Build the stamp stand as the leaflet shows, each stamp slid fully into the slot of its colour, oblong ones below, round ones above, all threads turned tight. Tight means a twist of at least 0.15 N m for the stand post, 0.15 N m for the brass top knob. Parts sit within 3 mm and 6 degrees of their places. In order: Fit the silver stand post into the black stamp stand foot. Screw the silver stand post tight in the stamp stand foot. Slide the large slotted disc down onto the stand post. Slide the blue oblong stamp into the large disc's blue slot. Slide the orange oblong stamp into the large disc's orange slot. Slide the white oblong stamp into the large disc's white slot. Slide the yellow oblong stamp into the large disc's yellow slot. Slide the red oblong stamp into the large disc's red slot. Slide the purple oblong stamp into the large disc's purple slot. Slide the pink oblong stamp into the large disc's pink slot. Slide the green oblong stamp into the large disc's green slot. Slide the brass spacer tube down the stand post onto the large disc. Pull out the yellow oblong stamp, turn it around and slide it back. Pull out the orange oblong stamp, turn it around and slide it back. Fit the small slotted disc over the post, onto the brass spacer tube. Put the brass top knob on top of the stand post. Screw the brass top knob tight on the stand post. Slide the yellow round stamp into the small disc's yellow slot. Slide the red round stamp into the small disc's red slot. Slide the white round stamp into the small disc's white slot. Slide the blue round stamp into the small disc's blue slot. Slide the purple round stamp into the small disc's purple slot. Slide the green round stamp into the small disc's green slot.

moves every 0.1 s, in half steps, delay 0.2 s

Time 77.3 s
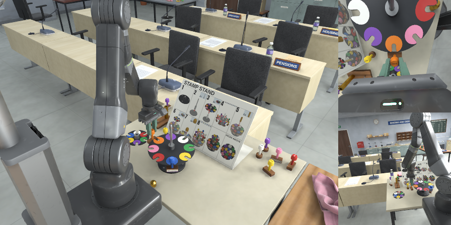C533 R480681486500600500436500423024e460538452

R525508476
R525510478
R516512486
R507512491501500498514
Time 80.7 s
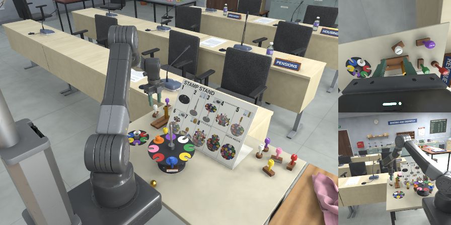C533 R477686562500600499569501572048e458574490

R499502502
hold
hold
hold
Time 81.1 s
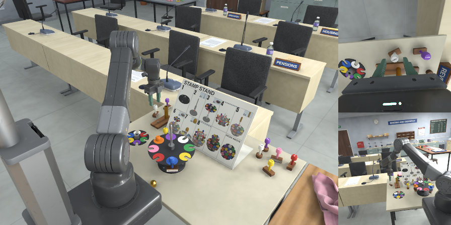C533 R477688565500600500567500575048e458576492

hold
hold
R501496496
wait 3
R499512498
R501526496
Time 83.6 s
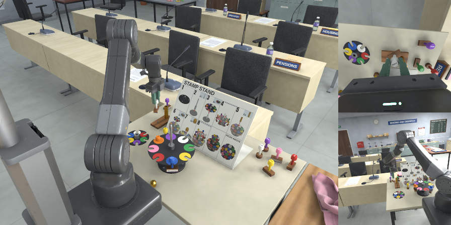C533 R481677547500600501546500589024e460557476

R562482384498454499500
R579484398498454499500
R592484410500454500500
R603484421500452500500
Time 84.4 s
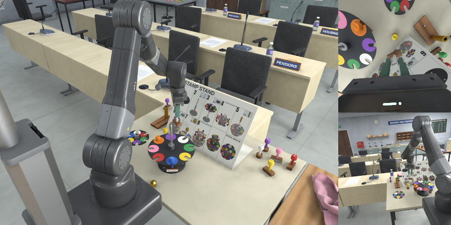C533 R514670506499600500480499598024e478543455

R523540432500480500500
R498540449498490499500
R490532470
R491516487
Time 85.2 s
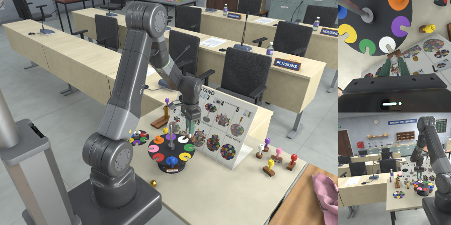C533 R523680489500600499460501592024e484545454

R483510481502496501500
R476510475500496500500
R475508472
R475508472500498500500
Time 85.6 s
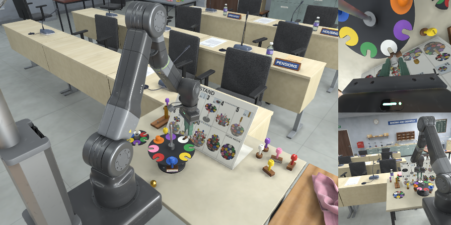C533 R520681486500600500458500591024e484544454

R477510473
R485512481
R494512492500500500514
R499508498
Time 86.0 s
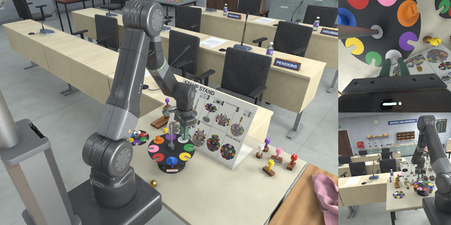C533 R516684481500600500458500591024e482543453

R499502498
hold
hold
hold
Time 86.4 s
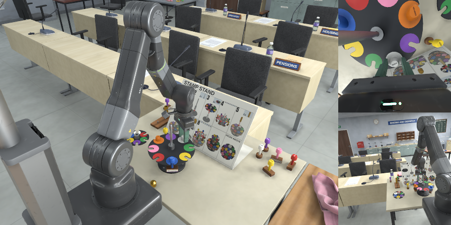C533 R516685481500600500458500591038e483544454

R501482498
R503466497501502498510
R514462487501504498500
R527468478500512500500
R547480467500530500500
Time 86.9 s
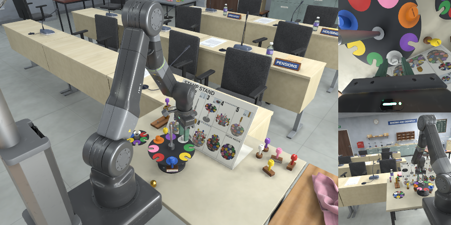C533 R516681481500600500458500591038e481541450

R562492455500552500500
R575500446500576500500
R580504444500594500500
R584506445500602500500
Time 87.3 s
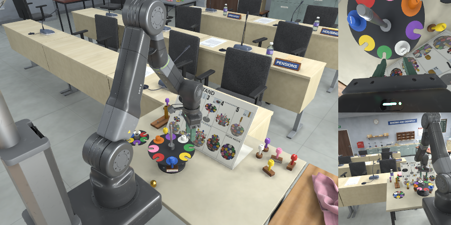C533 R527677473500600500485500599048e488540444

R584508447500604500500
R587508450498604499500
R589508457498604499500
R593508464500604500500
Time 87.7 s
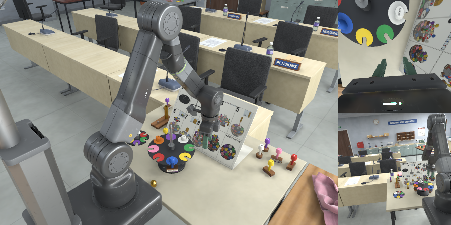C533 R545679462499600501557500582048e500544440

R594508468504604501500
R594508475510604501500
R596508483515602498500
R596506492520602495500
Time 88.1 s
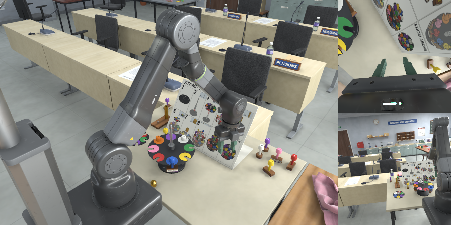C533 R565681454499600503598501519048e512550436

R599506497521602493500
R601506497517600490500
R598508499513596489500
R594510499509578490500
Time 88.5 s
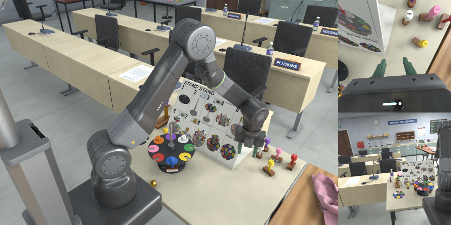C533 R587683452509599514585500447048e522556433

R585512501504554493500
R562516501501528496500
R535518500501510498500
R513510499
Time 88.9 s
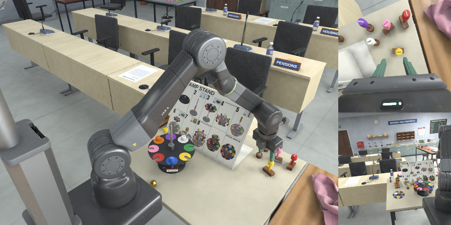C533 R606685452521597512548501412048e530564434

hold
hold
hold
hold
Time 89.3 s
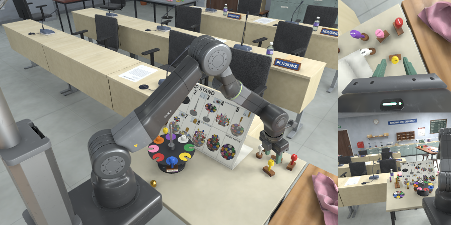C533 R610687452521597512546501411048e531566434

hold
R496500501
R495500503
hold
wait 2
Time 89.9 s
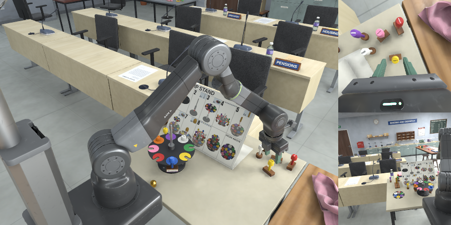C533 R609688453521597512546500411048e531566434

R498510499
R499524498
R501532498
R501528498500502500460
R498516499500502500460
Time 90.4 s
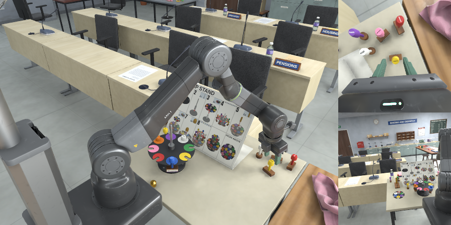C533 R609691452521597512546500411048e533569435

R496504499500500500460
hold
R498496499500500500471
hold
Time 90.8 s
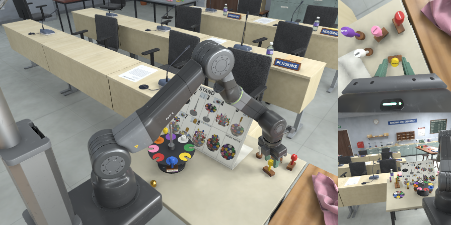C533 R609695452521597511546501411024e534570435

R498496499
R494484500
R488468499501496498500
R465454498501484498500
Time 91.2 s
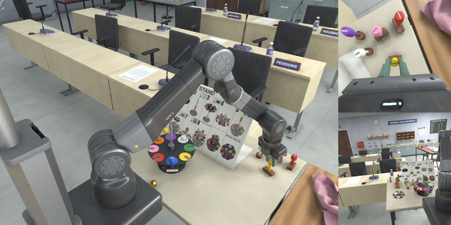C533 R609694452521597511546501411024e533569435

R441450496500470500500
R412452494498448499500
R393460490498428499500
R378470491499416502500
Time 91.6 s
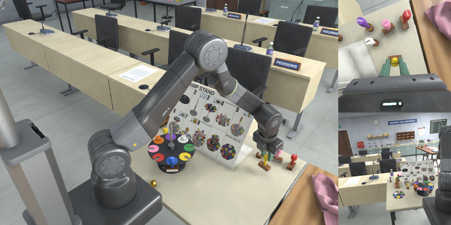C533 R598684451519597516565500424024e525558432

R372476489499412502500
R370480490499410502500
R370480490499410502500
R370482490499410502500
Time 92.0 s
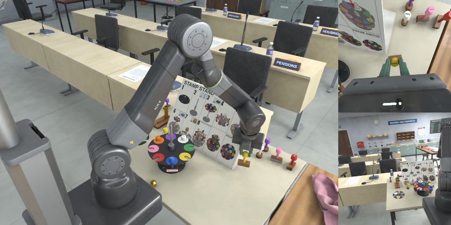C533 R572679449506597523597499476024e513547427

R368482488499410502500
R370486488499412502500
R377490488499418502500
R391500490499436502500
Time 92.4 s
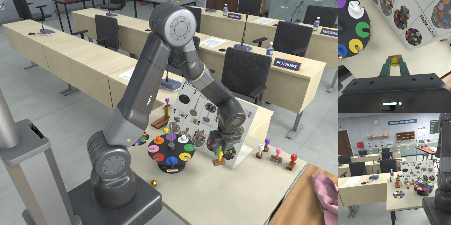C533 R545675447491597522592500540024e501539425

R409510491501456502500
R440518493502476501500
R466522497500490500500
R484516498
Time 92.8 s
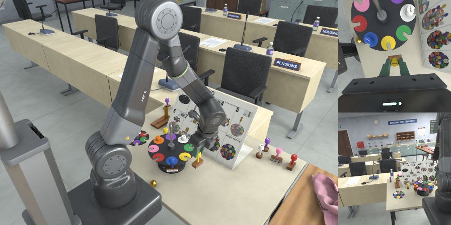C533 R526677445483597518572500569024e495537426

hold
hold
hold
hold
hold
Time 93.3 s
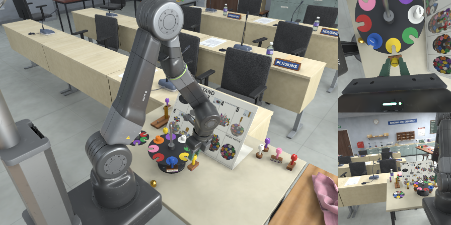C533 R524679445483597517571500570024e496537428

R500500500
hold
R500500500
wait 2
R490504506
R482508514
R473510522
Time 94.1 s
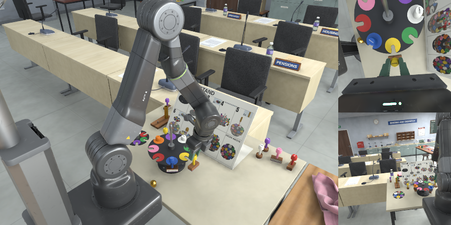C533 R525679445483597517572500570024e496538428

R473510523
R471508523
R473508522
R482510514
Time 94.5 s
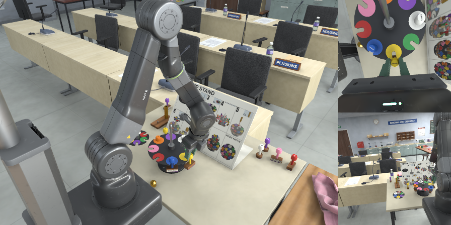C533 R519682450483597517571500570024e495538432

R492512506500500500515
R498508501
hold
hold
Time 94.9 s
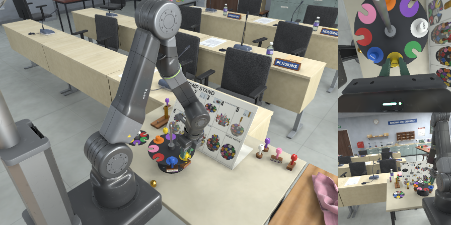C533 R516684452483597517572500570024e495539435

hold
hold
hold
hold
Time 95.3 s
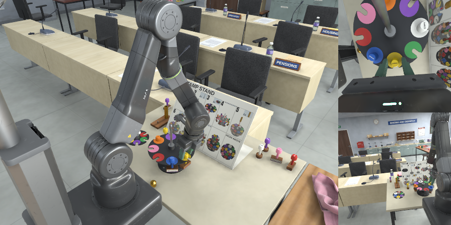C533 R516684452483597517572500570039e495539435

R501484498
R505468497500500500510
R518462497500504500500
R535468493500510500500
R561480488501524498500
R587492485497542497500
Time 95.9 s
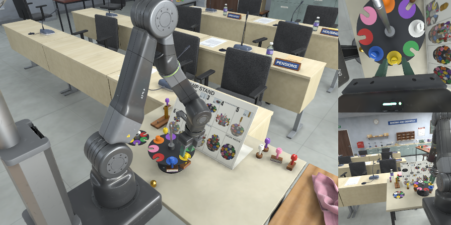C533 R519678452483597517573500568049e492536430

R607502482491568495500
R618506479485590494500
R621508478480600496500
R621510482476602497500
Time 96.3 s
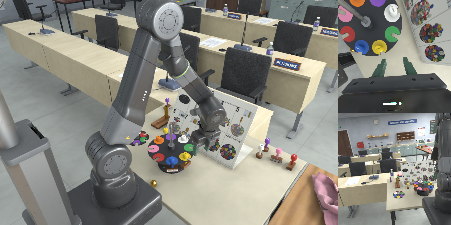C533 R539677449492598518593501536049e499539428

R624510487477604502500
R624510494482604503500
R627510500489606503500
R624510508494606500500
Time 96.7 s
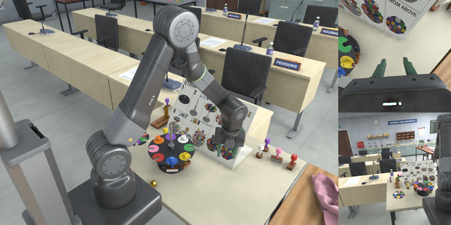C533 R565679445500600504592502462049e512548432

R625510514498606499500
R623510522500606500500
R621510528501606498500
R619508536501606498500
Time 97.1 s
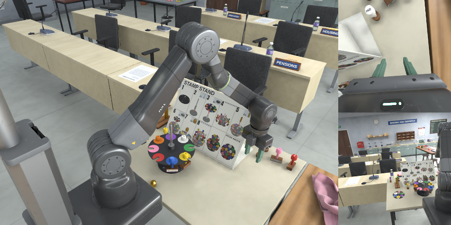C533 R592681447499600500539500408049e527562434

R618508539501602498500
R616510539501594498500
R608512537501572498500
R595514533501546498500
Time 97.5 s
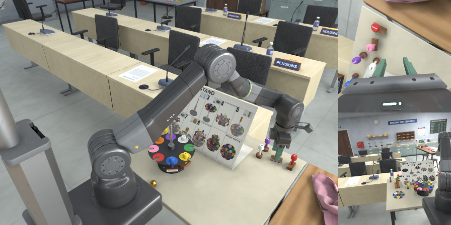C533 R618684455499600500465500406049e541582438

R564516522501524498500
R534518514
R511510505
R501502502
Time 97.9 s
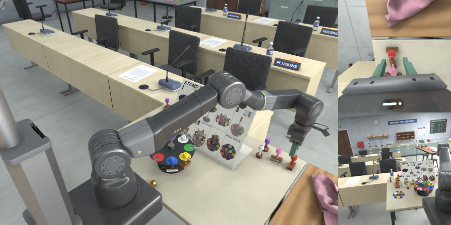C533 R636687460499600500438499422049e549603441

hold
hold
R498498501500500500500
hold
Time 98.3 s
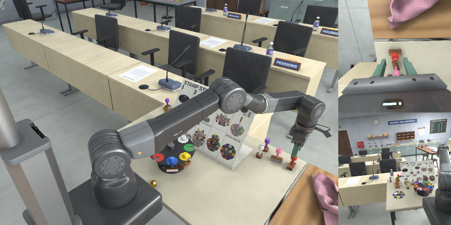C533 R637688461500600500438500421049e549604441

R496506499
R495518495
R497528495
R499530498
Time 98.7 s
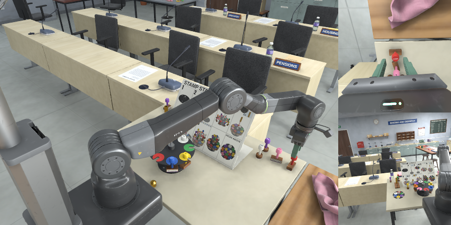C533 R637689461500600500438500421049e550605441

R496524499500500500460
R496510499500500500460
R498498499501500498460
R498496499
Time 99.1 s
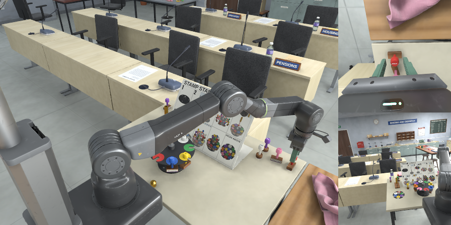C533 R637695460500600500438500421049e550608441

R498496501500500500460
R496498501500500500476
hold
hold
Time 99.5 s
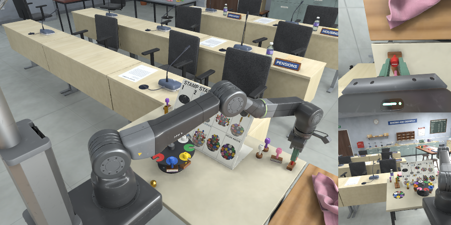C533 R637695460500600500438500421024e550607441

R496490499
R492474498
R475456493500498500500
R446446487500494500500
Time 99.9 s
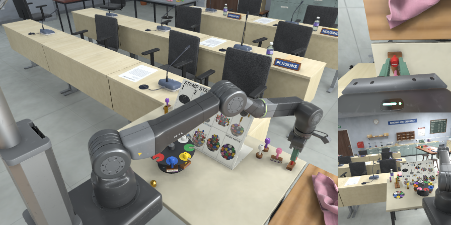C533 R637694460500600500438500421023e550605441

R415446478500486500500
R392454472500478500500
R378464468499472502500
R372472468499466502500
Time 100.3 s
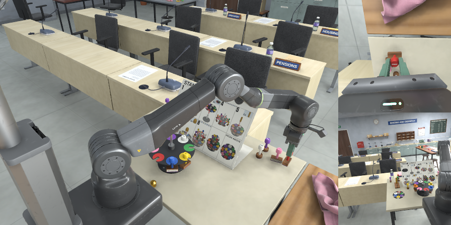C533 R624684457501600501444501417023e540580438

R370478467498462501500
R370480466498462501500
R372482466499462502500
R372482466499462502500
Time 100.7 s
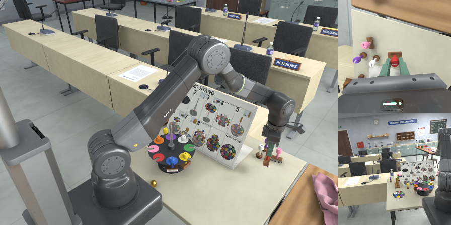C533 R597679450501600500467500406023e525559434

R372480468499462502500
R372480468500464500500
R372480466500464500500
R372480466499462502500
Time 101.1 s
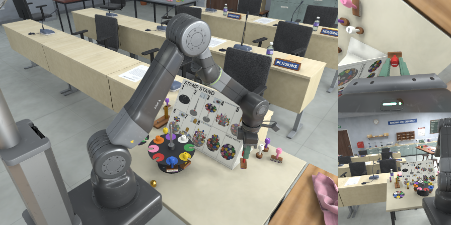C533 R570675443500600500494500400023e509545429

R372480468499462502500
R372482468499464502500
R372482468500464500500
R373480472500462500500
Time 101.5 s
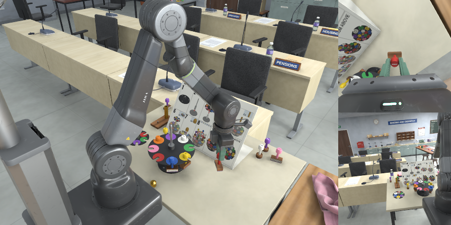C533 R543671436500600500522500402023e491534423

R371480480499462502500
R370480488499462502500
R370480503499462502500
R374480520499464502500
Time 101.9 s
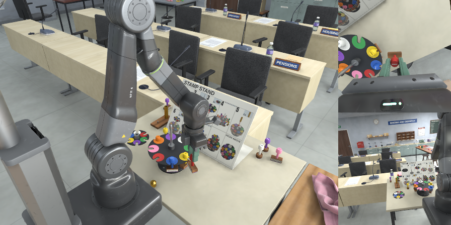C533 R516667431500600500547500412023e470527415

R383490538499466502500
R399506550501472502500
R422534549501480502500
R445564539501486502500
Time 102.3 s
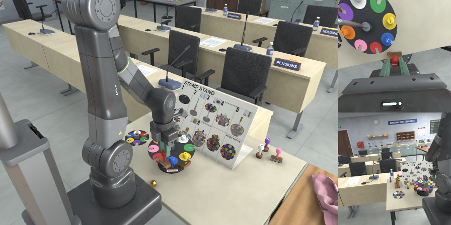C533 R491664436501600499569499427023e456525407

R468572524
R486558513501498502500
R496536505
hold
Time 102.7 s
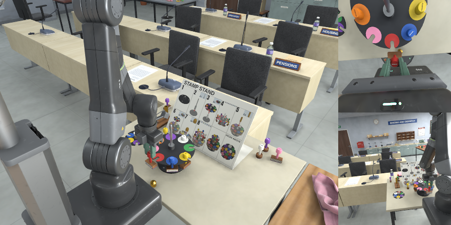C533 R480677442500600500575500433023e461529430

hold
hold
R510504509500496500500
R518510518500492500500
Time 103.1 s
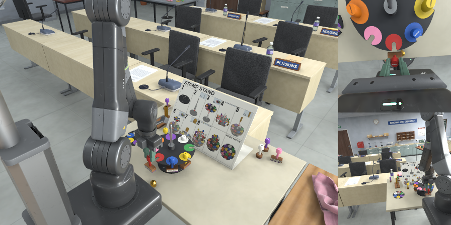C533 R480680442500600500575500434023e462531434

R523512523
R524510525500496500500
R526510526
R524510525
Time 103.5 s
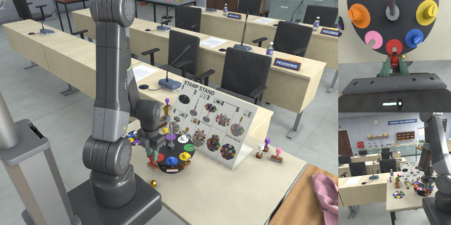C533 R484682446499600500577501436023e465533439

R516512517
R506512508501500498515
R500508500
hold
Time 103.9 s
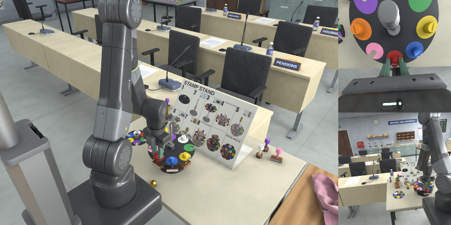C533 R488684451499600500578500437023e469536444

R501500498
hold
hold
hold
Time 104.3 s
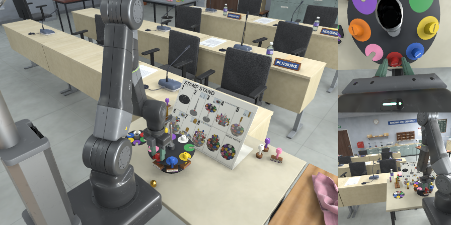C533 R488685451500600500578500437038e469536445

R500482500
R499460502500500500510
R496436515500498500500
R492426537500494500500
R487440575500488500500
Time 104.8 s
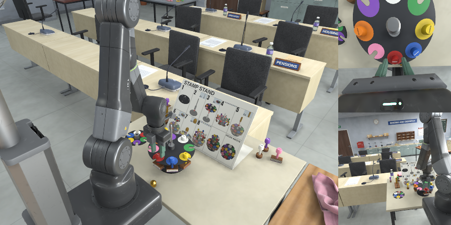C533 R488677452500600500578500438038e465531434

R480464607499482502500
R478488629499476502500
R477504635500472500500
R476516637500472500500
